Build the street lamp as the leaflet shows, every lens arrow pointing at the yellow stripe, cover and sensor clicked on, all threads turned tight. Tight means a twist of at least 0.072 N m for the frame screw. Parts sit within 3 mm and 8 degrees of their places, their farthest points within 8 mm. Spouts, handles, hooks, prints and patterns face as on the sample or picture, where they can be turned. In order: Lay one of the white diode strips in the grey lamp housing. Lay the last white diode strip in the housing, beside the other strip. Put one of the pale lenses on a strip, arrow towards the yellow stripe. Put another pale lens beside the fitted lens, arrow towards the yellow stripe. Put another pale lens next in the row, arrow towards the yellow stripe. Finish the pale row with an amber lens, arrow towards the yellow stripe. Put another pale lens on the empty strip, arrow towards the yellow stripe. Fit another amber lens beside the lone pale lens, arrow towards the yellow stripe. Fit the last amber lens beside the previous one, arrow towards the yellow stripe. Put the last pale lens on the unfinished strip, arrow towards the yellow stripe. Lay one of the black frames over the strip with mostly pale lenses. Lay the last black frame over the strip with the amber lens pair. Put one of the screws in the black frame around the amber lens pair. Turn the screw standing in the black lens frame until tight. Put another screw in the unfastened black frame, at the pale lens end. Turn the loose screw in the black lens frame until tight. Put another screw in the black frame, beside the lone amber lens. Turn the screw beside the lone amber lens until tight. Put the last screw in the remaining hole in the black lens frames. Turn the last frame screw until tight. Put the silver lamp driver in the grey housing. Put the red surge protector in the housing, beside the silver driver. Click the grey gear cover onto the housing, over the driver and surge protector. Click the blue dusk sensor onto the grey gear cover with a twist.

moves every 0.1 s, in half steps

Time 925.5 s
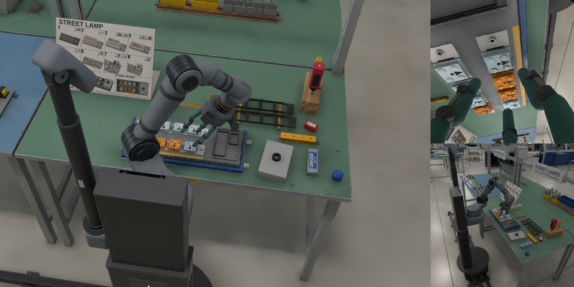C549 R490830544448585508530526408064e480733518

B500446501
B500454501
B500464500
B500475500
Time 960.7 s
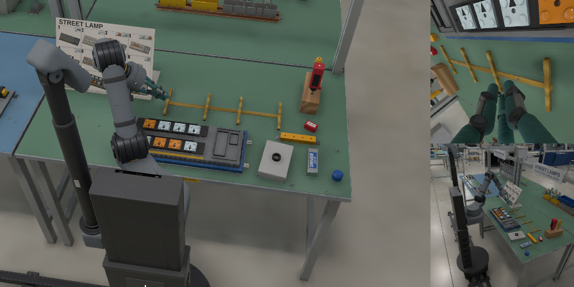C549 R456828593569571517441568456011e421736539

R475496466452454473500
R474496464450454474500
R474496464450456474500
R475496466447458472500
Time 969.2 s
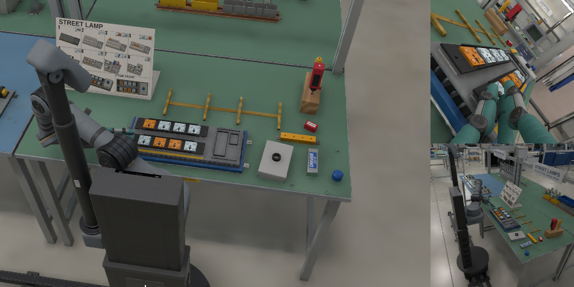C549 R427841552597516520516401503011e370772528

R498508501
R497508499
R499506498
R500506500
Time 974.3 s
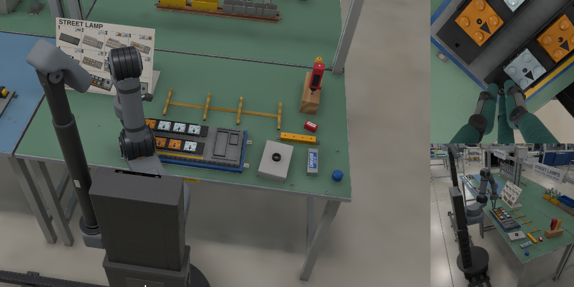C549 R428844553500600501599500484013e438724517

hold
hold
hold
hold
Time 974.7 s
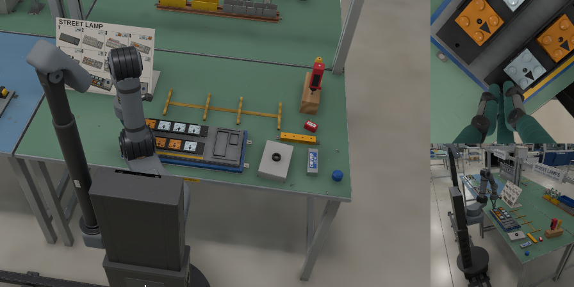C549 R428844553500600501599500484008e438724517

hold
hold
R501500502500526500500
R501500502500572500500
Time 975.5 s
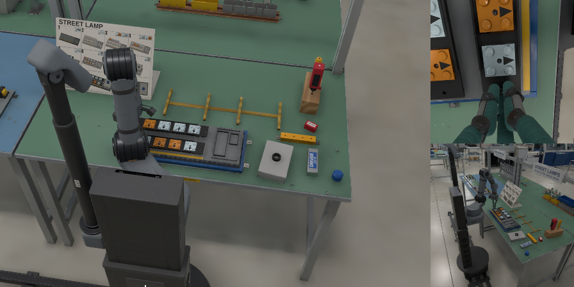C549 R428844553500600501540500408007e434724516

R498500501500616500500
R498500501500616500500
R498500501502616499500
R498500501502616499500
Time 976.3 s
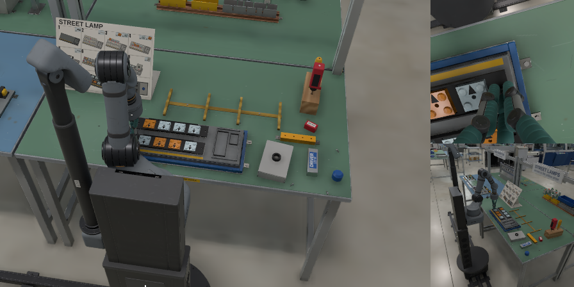C549 R428844553500600501403501476007e429725514

R498500501500616500500
R498500501502616499500
R498500501502614499500
R498500501502614499500
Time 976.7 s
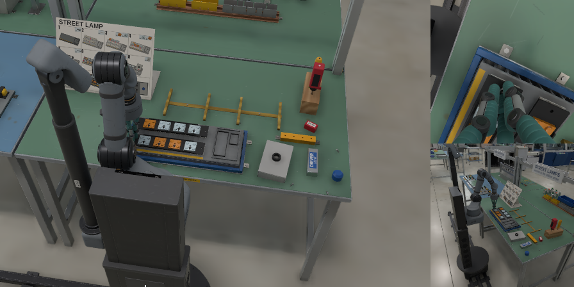C549 R428844553501600500413500549007e428726514

R498500501502616499500
R498500501502616499500
R498500501502616499500
R498500501500616500500
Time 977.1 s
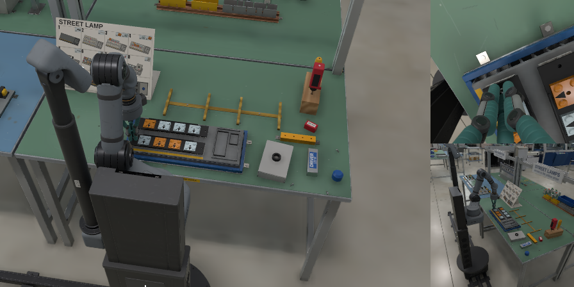C549 R428844553501600500493500600007e426726513

R498500501500614500500
R498500501502616499500
R498500501502616499500
R498500501500616500500e493506492
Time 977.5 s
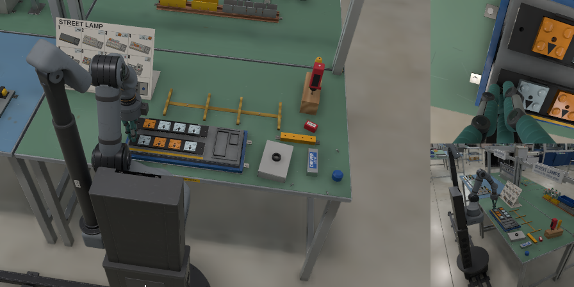C549 R428844553500600501572499570007e425727512

R498500501500590500510
R498500501500542500505
R498500501500510500500
hold
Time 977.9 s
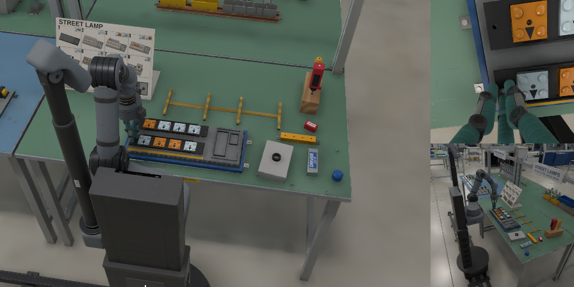C549 R428844553500600501589500545012e425728511

R500500500500474500500
R500500500500428500500
R500500500500396500500
R500500500500386500500
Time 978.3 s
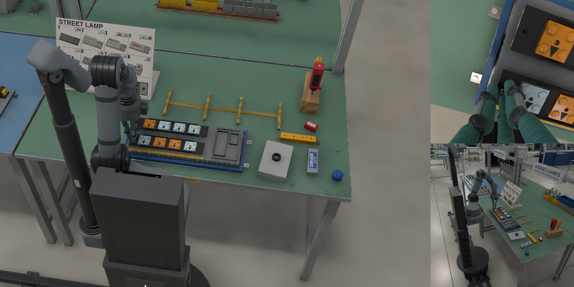C549 R428844553500600501551499586012e425727511

R500500500500384500500
R500500500498384501500
R500500500498384501500
R502500499500386500500
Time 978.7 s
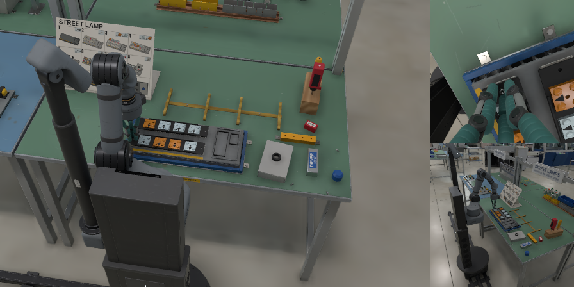C549 R428844553501600500477500597012e426727513

R500500500500386500500
R500500500498386501500
R500500500498386501500e503500503
R500500500499384503500
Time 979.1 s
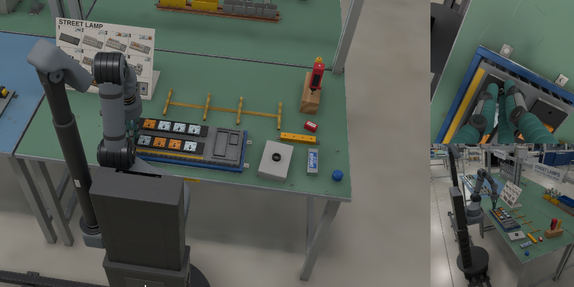C549 R428844553501600500407500536012e427726513

R499500498501384502500
R502500499500386500500
R501500502500386500500
R500500500498384501500
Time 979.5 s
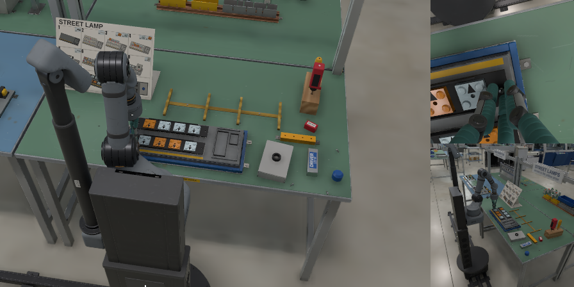C549 R428844553500600501412501453012e429725514

R500502500498384501500
R500502500500386500500
R500500500500386500500
R500498500498386501500e508498504
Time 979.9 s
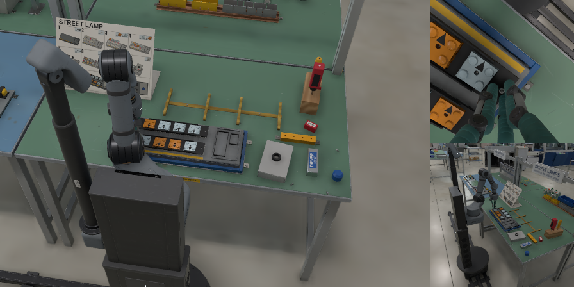C549 R428844553500600501479501402012e432724515

R501500502498386501500
R500500500500386500500
R502500499500384500500
R502500499498384501500
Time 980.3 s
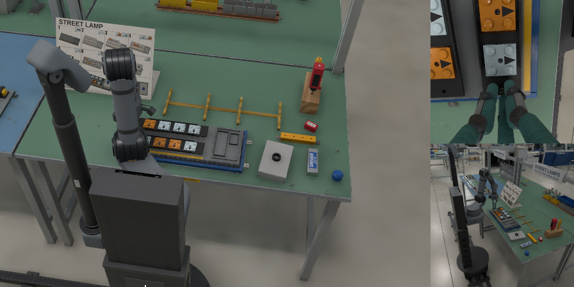C549 R428844553501600501561500421012e434724516

R500500500498386501500
R500500500500386500500
R500500500500412500500
R500500500500458500500
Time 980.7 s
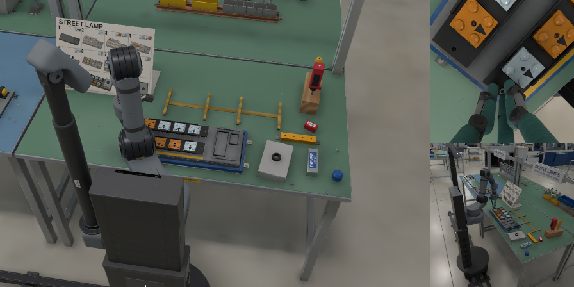C549 R428844553501600501598499480012e438724517

hold
hold
R500500500500500500488
hold
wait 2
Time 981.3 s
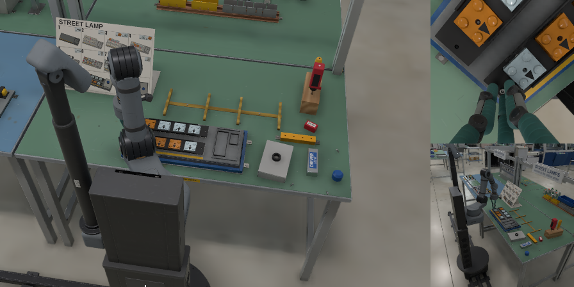C549 R428844553501600501598499482012e438724517

hold
hold
hold
hold
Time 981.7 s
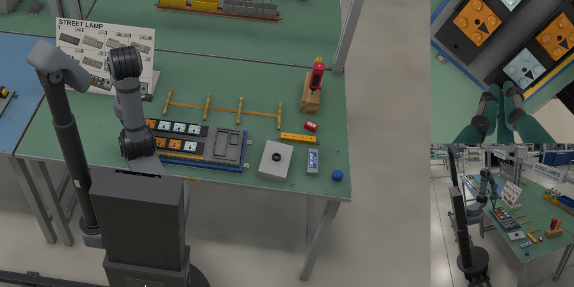C549 R428844553501600501598499482008e438724517

hold
hold
R501500502501508502500
R501500502501548502500e489500497
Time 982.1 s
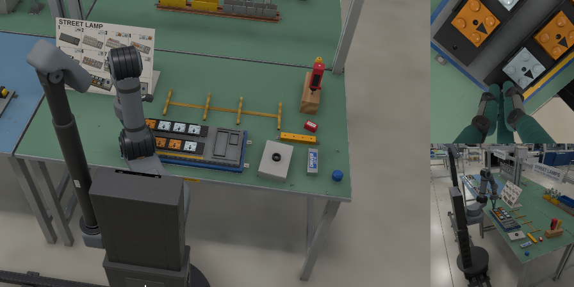C549 R428844553500600501597500475007e438724517

R501500502500592500500
R498500501500612500500
R500500500502616499500
R498500501502616499500
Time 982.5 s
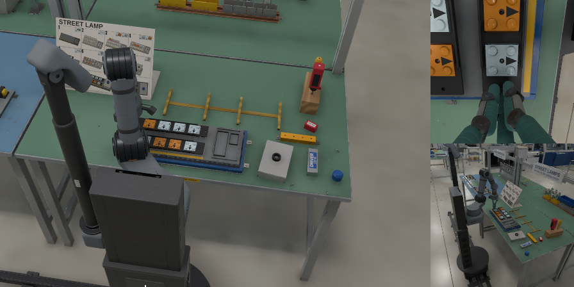C549 R428844553500600501547501412007e434724516

R498500501500616500500
R498500501500614500500
R498500501500616500500
R498500501502616499500
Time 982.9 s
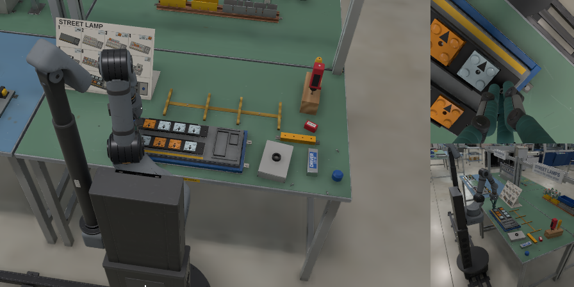C549 R428844553501600500463500407007e432724516

R498500501502616499500
R498500501502614499500
R498500501503616501500e484506490
R498500501503616501500
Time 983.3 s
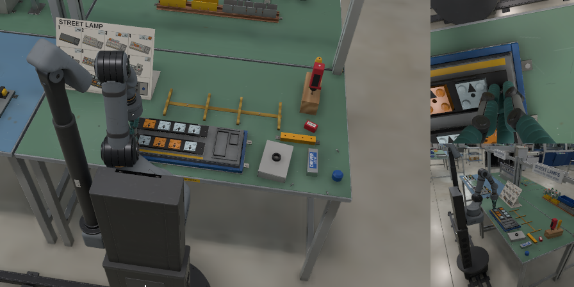C549 R428844553500600500409500459007e429725514

R498500501502616499500
R498500501500614500500
R498500501500614500500
R498500501502616499500
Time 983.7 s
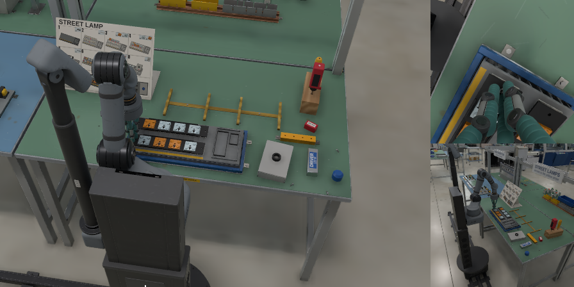C549 R428844553500600500415500552007e427726513

R498500501502616499500
R498500501500616500500
R498500501500616500500
R498500501502614499500
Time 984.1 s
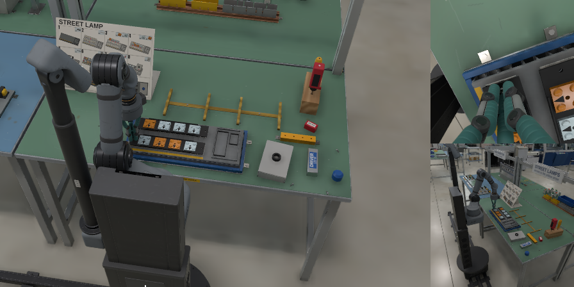C549 R428844553500600500485500599007e426727513

R498500501502614499500
R498500501500616500500
R498500501500616500500
R498500501500616500500
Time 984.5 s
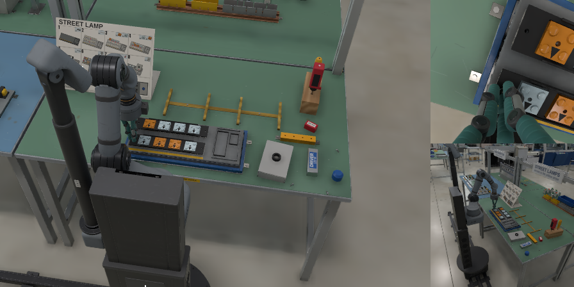C549 R428844553500600501557499582007e425727512

R498500501500608500510
R498500501500568500505
hold
hold
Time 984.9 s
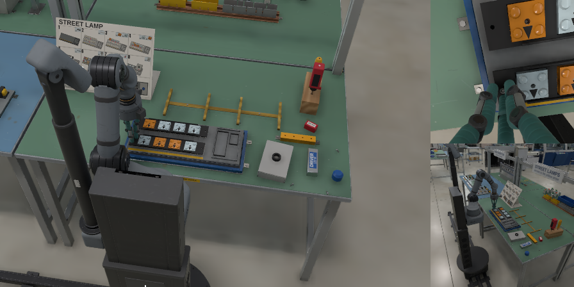C549 R428844553500600500590500543013e425728511

R500500500500492500500
R500500500500452500500
R500500500500408500500
R500500500500388500500
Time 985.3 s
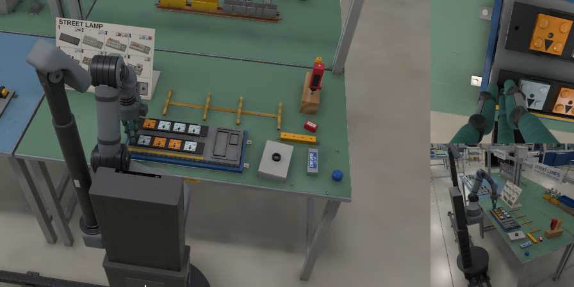C549 R428844553501600501562499579013e425727512

R500500500500384500500e500500500
R500500500498384501500
R499500498498384501500
R500500500500384500500
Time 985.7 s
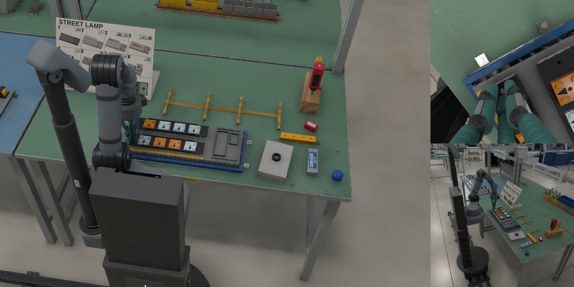C549 R428844553501600500480500598013e425727512

R500500500501384502500
R500500500498384501500
R501500502498384501500
R500500500498384501500
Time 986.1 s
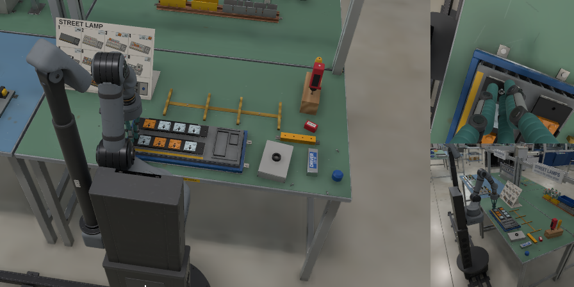C549 R428844553501600500412500547013e427726513

R502500499501384502500
R502500499501384502500
R500500500500384500500
R500500500500384500500
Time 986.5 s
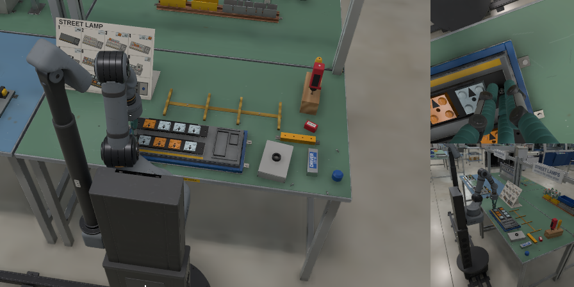C549 R428844553500600501407501462013e429725514

R500500500498384501500e504500505
R500500500498384501500
R498500501500384500500
R500500500500384500500
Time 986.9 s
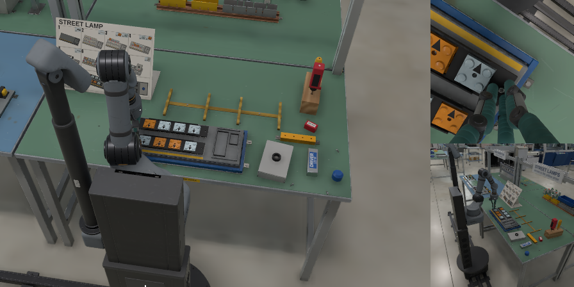C549 R428844553500600501469501405013e430725515

R502500499498384501500
R502500499498384501500
R501500502500384500500
R500500500500384500500
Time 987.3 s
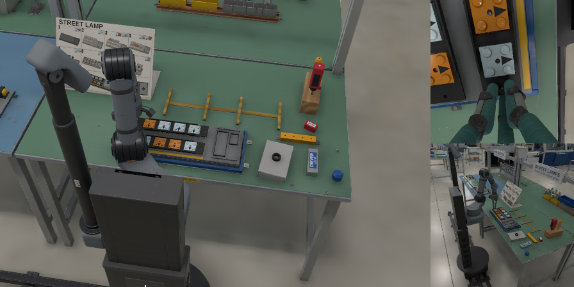C549 R428844553500600501544500410013e434724516

R500500500500384500500
R500500500500384500500
R500502500498392501500
R500500500498432501500
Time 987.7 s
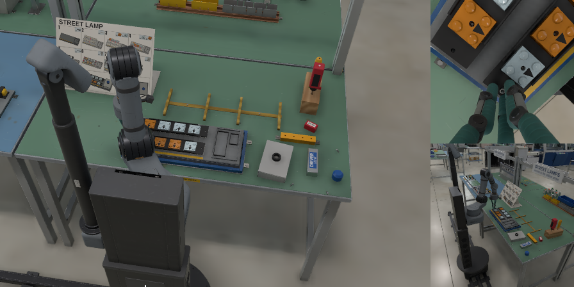C549 R428844553501600501598499480013e437724517

hold
R500500500
hold
R500500500500500500487
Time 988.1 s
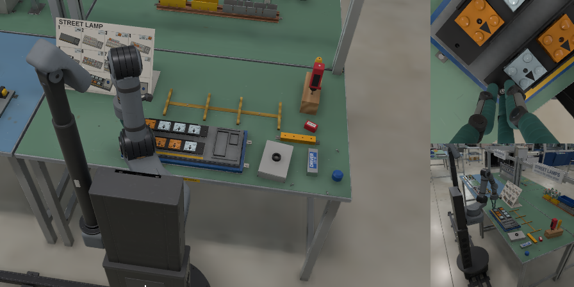C549 R428844553500600501599500484013e438724518

R500500500
hold
hold
hold
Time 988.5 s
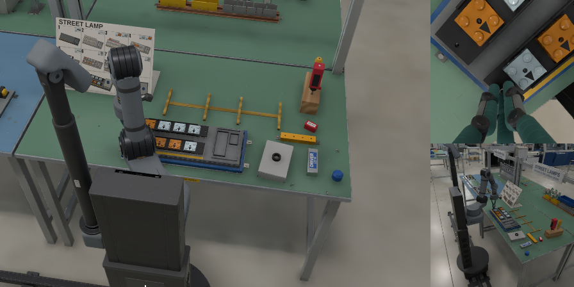C549 R428844553500600500599500484008e438724518

hold
R501500502500508500500e492500496
R501500502500548500500
R500500500502592499500
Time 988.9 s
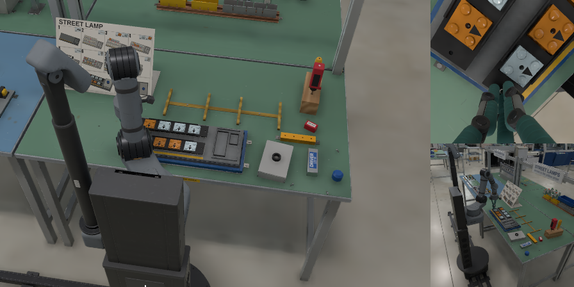C549 R428844553500600500592500461007e437724517

R498500501502612499500
R498500501500614500500
R498500501500616500500
R498500501500616500500
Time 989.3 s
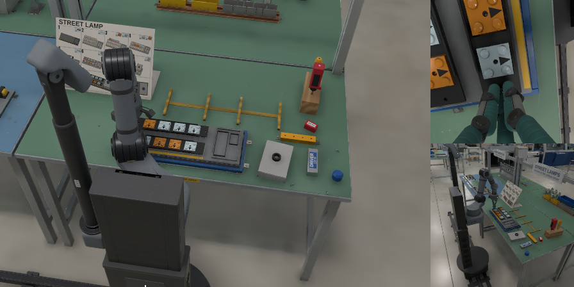C549 R428844553501600501529500404007e433724516

R498500501500616500500
R498500501500616500500
R498500501502616499500
R498500501502614499500e482504491
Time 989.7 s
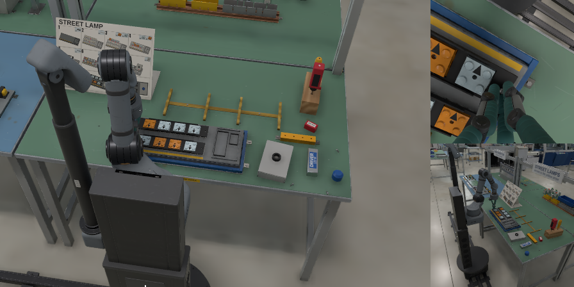C549 R428844553501600500446501416007e431725515

R498500501502614499500
R498500501502616499500
R498500501503616501500
R498500501501616502500
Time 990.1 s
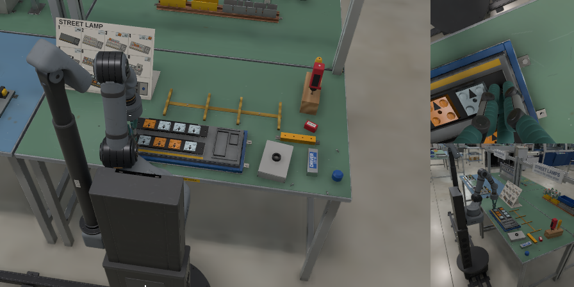C549 R428844553500600501401501487007e428725514

R498500501500616500500
R498500501502616499500
R498500501502614499500
R498500501502614499500
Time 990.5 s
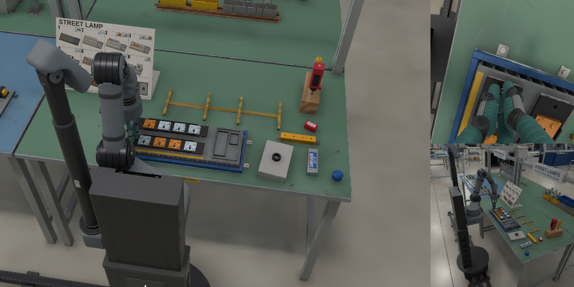C549 R428844553501600500426500567007e427726513

R498500501502616499500
R498500501502616499500
R498500501500616500500
R498500501500616500500
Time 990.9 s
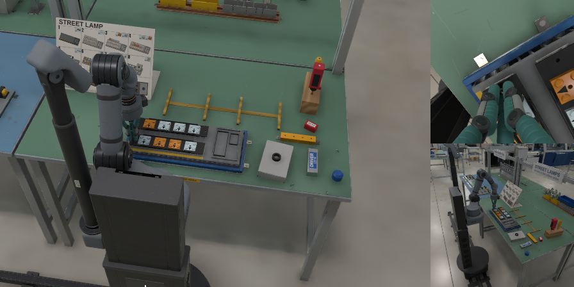C549 R428844553500600500504500600007e426727513

R498500501502616499500
R498500501502616499500
R498500501502614499500
R498500501500606500510
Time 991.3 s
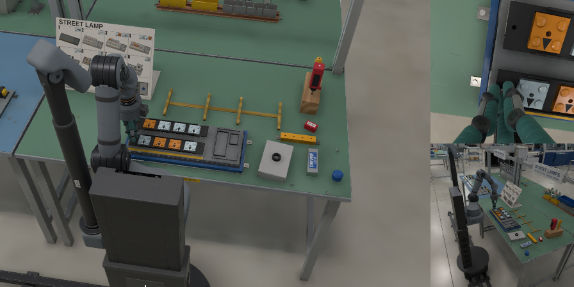C549 R428844553500600501578499562007e425728512

R498500501500568500505
hold
hold
R500500500500492500500
